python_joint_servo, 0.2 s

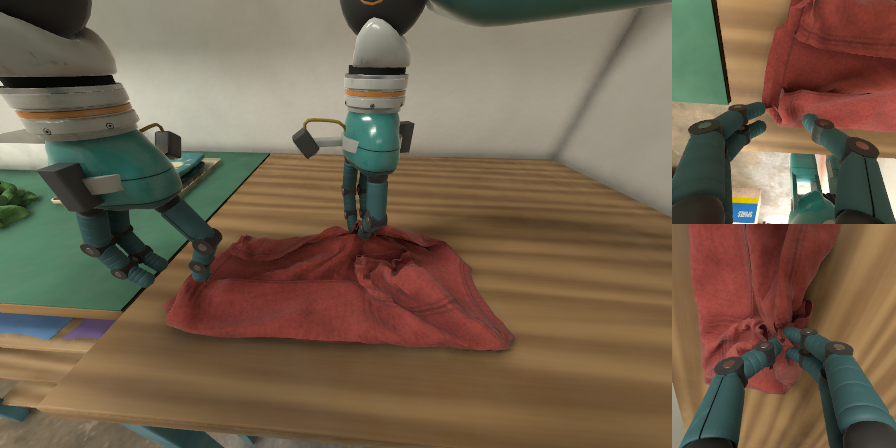R joints 84 29 -74 87 81 -85 56, 450 -4 71, 0 0 -100, 95 31 0, 0, tips 0 -7 145, 12 7 146, -12 7 147. L joints 71 67 -73 125 -101 80 -14, 352 207 68, 0 1 -100, 4 -100 -1, 40, tips 0 29 145, 12 -28 146, -12 -28 146. Torso joints 483. Base. Head 6 36. Camera 195 9 255, 81 8 -58, 10 -100 0
right.servo_j([1.467, 0.507, -1.300, 1.520, 1.405, -1.487, 0.986])
right.gripper.move(0.000)
right.move_thumb(0.000, -0.007, 0.145)
right.move_index(0.012, 0.007, 0.146)
right.move_middle(-0.012, 0.007, 0.147)
left.servo_j([1.238, 1.174, -1.282, 2.179, -1.770, 1.394, -0.244])
left.gripper.move(0.040)
left.move_thumb(0.000, 0.029, 0.145)
left.move_index(0.012, -0.028, 0.146)
left.move_middle(-0.012, -0.028, 0.146)
torso.move(0.483)
base.move(0.000, 0.000, 0.000)
head.move(0.099, 0.621)

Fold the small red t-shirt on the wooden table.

right.servo_j([1.470, 0.517, -1.298, 1.538, 1.410, -1.492, 0.958])
right.move_thumb(0.000, 0.020, 0.129)
right.move_index(0.012, -0.014, 0.135)
right.move_middle(-0.012, -0.017, 0.135)
left.move_thumb(0.000, 0.030, 0.145)
left.move_middle(-0.012, -0.028, 0.147)
